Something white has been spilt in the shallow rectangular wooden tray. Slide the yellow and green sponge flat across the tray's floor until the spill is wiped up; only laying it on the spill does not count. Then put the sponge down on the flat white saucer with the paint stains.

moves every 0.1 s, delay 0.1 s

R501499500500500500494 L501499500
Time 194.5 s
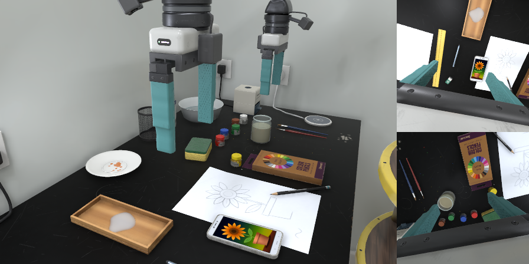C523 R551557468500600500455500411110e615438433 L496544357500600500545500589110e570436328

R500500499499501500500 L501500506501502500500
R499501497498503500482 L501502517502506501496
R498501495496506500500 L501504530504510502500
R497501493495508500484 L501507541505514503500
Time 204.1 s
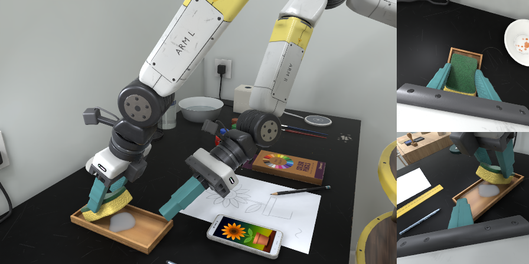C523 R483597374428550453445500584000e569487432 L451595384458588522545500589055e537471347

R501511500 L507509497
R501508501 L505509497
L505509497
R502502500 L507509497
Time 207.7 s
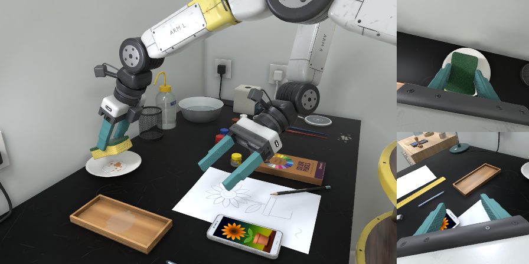C523 R507584392427550453446500584080e586470446 L441586437459589521546501589052e541492379

L499504510
hold
hold
hold
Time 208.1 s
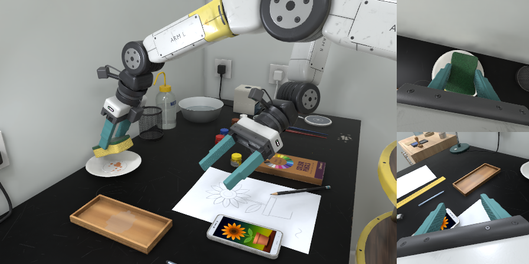C523 R508584393427550453446500584080e587469446 L440588441458588521546500589052e541500382

hold
hold
R500500499 L500499497
hold
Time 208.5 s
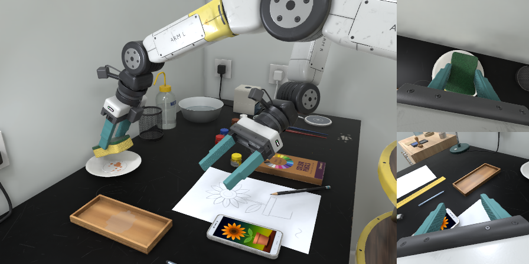C523 R507584393427550453446500584080e586470446 L440587441458588521546500589052e541500382

L501499498
hold
hold
L500504499
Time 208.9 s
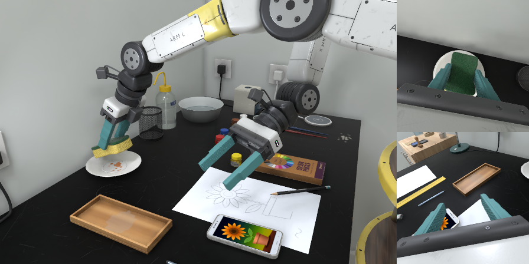C523 R507584393427550453446500584080e586470446 L440588440458588521546500589052e540500382

L499510499
L500515499
L501515499
R501499499 L502514498
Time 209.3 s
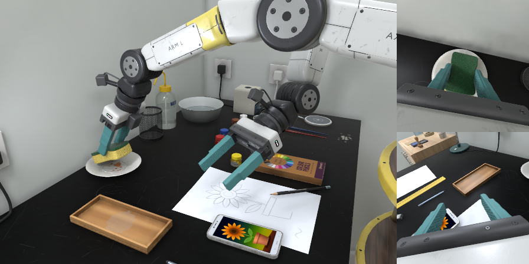C523 R507584393427550453446500584080e586470446 L439594440458588521546500589052e539504382

L503512498
L504510498
L504507498
hold
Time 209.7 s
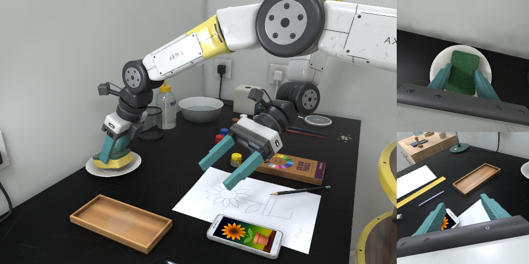C523 R507584393427550453446500584080e586470446 L440598440458588521546500589052e539505382

L502501499
hold
hold
L501499499500500500532
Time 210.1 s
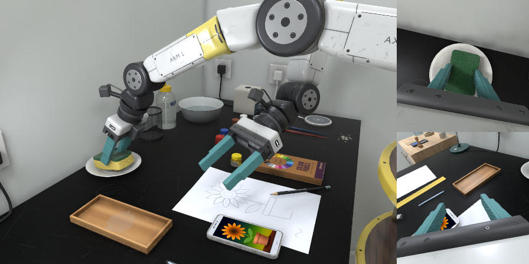C523 R507584393427550453446500584080e586470446 L440599439458588521546500589052e539505382

hold
hold
hold
hold
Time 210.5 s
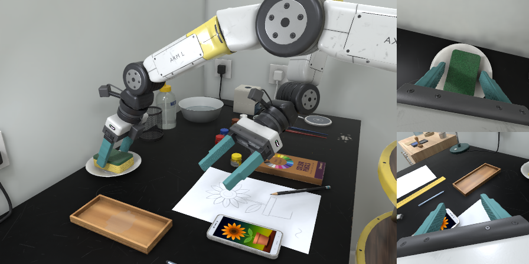C523 R507584393427550453446500584080e586470446 L440599439458588521546500589084e539506382

hold
L502497499
L505492497
L508485496
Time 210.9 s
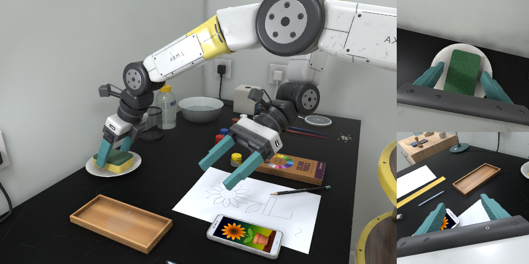C523 R507584393427550453446500584080e586470446 L440598439458588521546500589084e539505382

L512477494
L514471492
L515468492
L515470492
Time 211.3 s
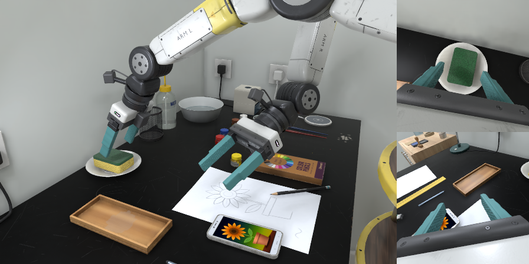C523 R507584393427550453446500584080e586470446 L446586436458588522546500589084e544487381

L513475493
L510480494
L506489497
L502496498
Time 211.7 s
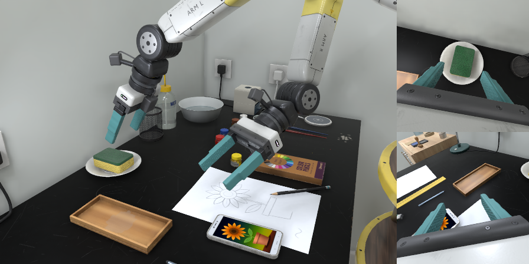C523 R507584393427550453446500584080e586470446 L450577434458588522546500589084e547478379

hold
hold
hold
hold
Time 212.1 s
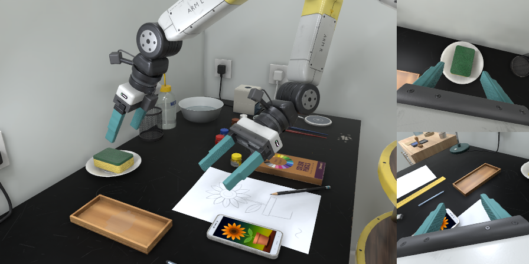C523 R507584393427550453446500584080e586470446 L450578434458588521546500589084e547478379

L501499500
hold
hold
L501499500
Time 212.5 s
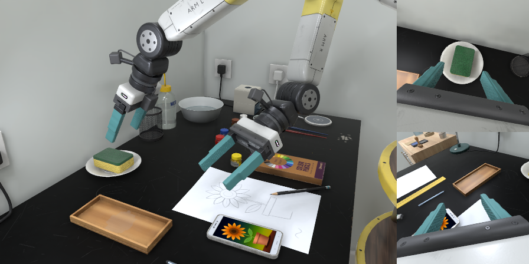C523 R507584393427550453446500584080e586470446 L450578434458588521546500589084e547478379

hold
hold
hold
hold
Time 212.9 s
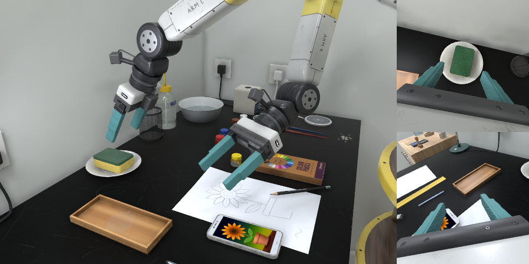C523 R507584393427550453446500584080e586470446 L450578435458588521546500589084e547478379

hold
hold
hold
hold
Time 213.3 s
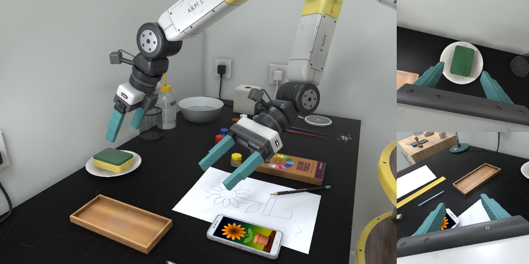C523 R507584393427550453446500584080e586470446 L450578435458588521546500589084e547478379

hold
hold
hold
hold
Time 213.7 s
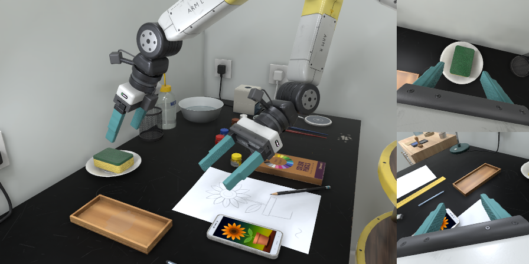C523 R507584393427550453446500584080e586470446 L450578435458588521546500589084e547478379

hold
hold
hold
hold
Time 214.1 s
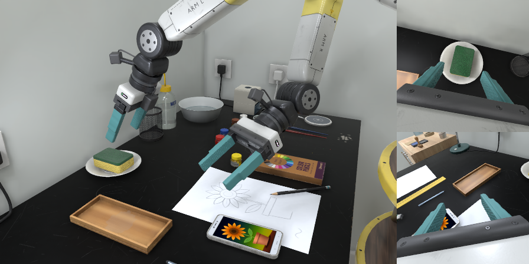C523 R507584393427550453446500584080e586470446 L450578435458588521546500589084e547478379

done
